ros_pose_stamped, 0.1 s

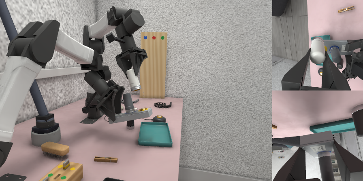R 248 85 88, 75 -10 -66, 6 100 -8, 64. L 319 46 260, 37 -21 -90, -87 26 -42, 32. Camera 455 -573 317, -19 97 -18, 98 19 2
right_pose: {position: {x: 0.2483, y: 0.0852, z: 0.0880}, orientation: {x: 0.012, y: 0.910, z: -0.048, w: 0.412}}
right_gripper: {position: 0.0637}
left_pose: {position: {x: 0.3185, y: 0.0460, z: 0.2603}, orientation: {x: -0.574, y: 0.789, z: -0.201, w: 0.089}}
left_gripper: {position: 0.0316}

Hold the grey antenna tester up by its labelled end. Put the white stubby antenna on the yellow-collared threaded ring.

right_pose: {position: {x: 0.2518, y: 0.0796, z: 0.0992}, orientation: {x: 0.048, y: 0.893, z: -0.065, w: 0.442}}
right_gripper: {position: 0.0535}
left_pose: {position: {x: 0.3245, y: 0.0628, z: 0.2517}, orientation: {x: -0.594, y: 0.776, z: -0.188, w: 0.099}}
left_gripper: {position: 0.0216}
